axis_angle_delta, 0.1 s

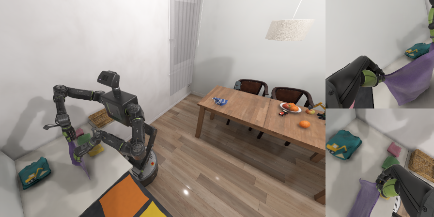R 450 -161 1024, 21 34 -92, -15 -92 -37, 0, tips 15 46 121, 22 59 125, 3 57 124, -12 54 122, -28 56 110. L 484 56 1023, 36 -26 -90, -88 23 -42, 0, tips 17 -40 126, 22 -53 126, 3 -47 126, -13 -47 122, -28 -49 109. Base. Camera 559 836 1774, -67 -47 -58, -55 83 -4

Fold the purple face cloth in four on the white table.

right position: -1.2 -0.1 0.2; rotation: -0.08 0.36 -0.93 0.2; thumb: 0.2 1.1 -0.4; index: -0.1 -1.0 -0.4; middle: 0.0 -0.4 -0.2; ring: 0.0 0.0 0.0; little: 0.0 0.0 0.0
left position: -1.3 0.3 0.0; rotation: 0.56 0.78 -0.29 0.1; thumb: 0.1 -2.5 -1.1; index: -0.2 1.5 -0.6; middle: 0.1 0.7 -0.4; little: 0.0 0.0 0.0
base: 0.0 0.0 0.0
